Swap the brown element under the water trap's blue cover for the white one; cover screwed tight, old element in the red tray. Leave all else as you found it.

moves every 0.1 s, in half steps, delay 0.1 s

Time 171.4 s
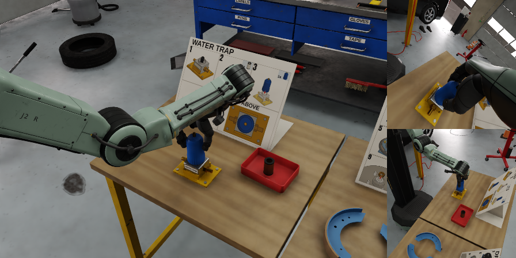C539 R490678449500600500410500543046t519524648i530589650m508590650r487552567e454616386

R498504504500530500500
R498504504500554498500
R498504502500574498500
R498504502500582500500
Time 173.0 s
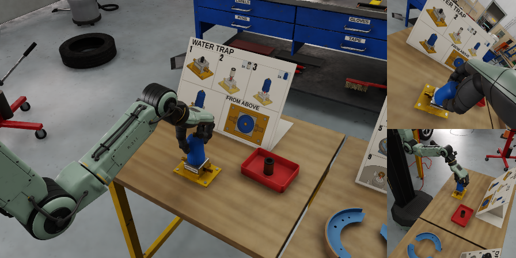C539 R490678450500600501577500564046t519524649i530588650m508589650r487552567e417640362

R502504498498562500500
R502504498500564500500
R500504498500568500500
R500504498498572500500
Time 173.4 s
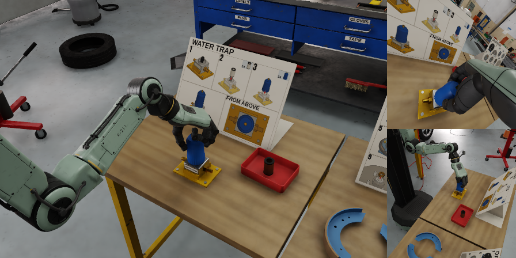C539 R490678450500600501598500521046t519524649i530588650m508590650r487552567e417638368

R500504498498576500500
R500504498498578500500
R500504498498580500500
R500504496498578500500t501513498i500494499m500494499
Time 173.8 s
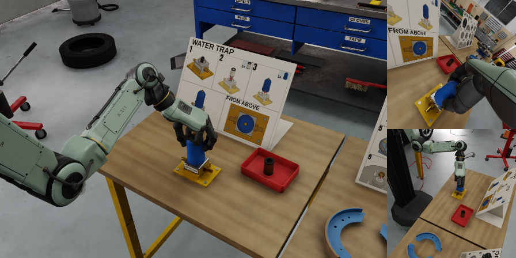C539 R490678450501600501593500463046t519524649i530588650m508590650r487552567e421633381

R500504496498552500500t500505500i500498500m500498500
R500504498498520502500t500499500i500501500m500501500
hold
R498504496498492502500i499501500m500501500
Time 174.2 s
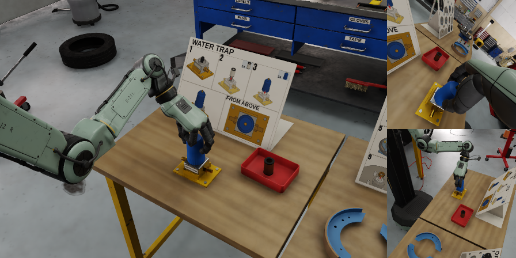C539 R490678450500600500582500443050t519521649i531590650m508591650r487552567e424629388

R500502498498460500500t500499500i500501500m500501500
R500500500500430500500t499498500i500503500m500503500
R498500498502420500500t499496500i500506500m500504500r500499504
R500498498502420500500t500496500i500504500m500503500r500498506
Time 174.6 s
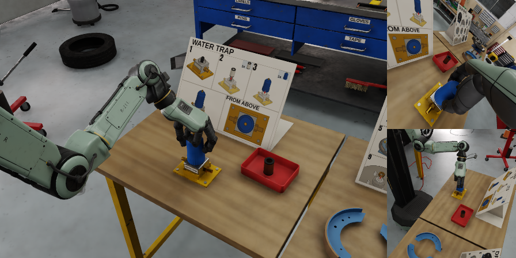C539 R490679450500600500598500482055t519519649i531593650m508593650r487551568e419635377

R502498498502424500500t500498500r500499506
R500498500502428498500r500499507
R500500502502432498500r500499506
R500498500502436500500r500499505
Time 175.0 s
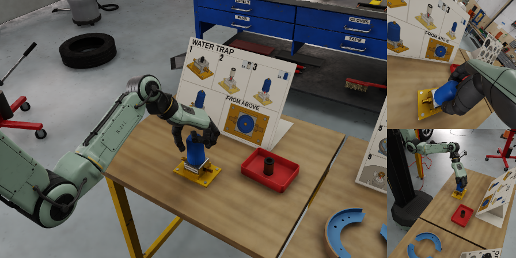C539 R490679450500600499593500537059t519517649i531595650m508595650r487549577e416639365

R500498498502438500500r500499503
R502498500502438500500
R502498500502438500500
R502498500502438500500
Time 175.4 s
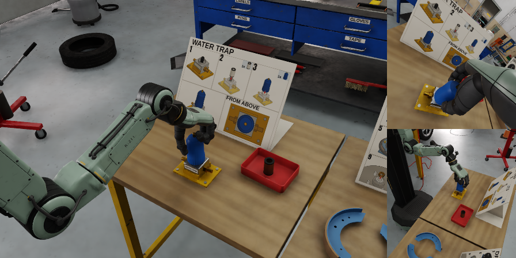C539 R490678450501600499566500575059t519517649i531595650m508595650r487548580e418640361

R500498500500438502500
R500498500500438502500
R502498500502436502500
R502500500502434502500
